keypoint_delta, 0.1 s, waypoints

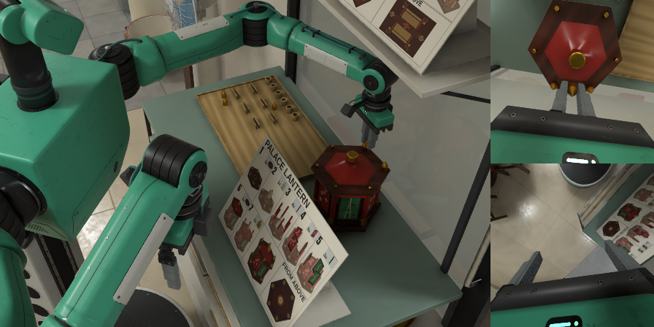R -110 756 561, 0 100 0, 31 0 95, 110. L 303 980 1080, 0 100 0, -38 0 93, 16. Base. Camera 2064, -1 70 72, 100 2 0

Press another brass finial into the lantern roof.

R500500499500501501500500501 L504503450507501485495501515 B500500500
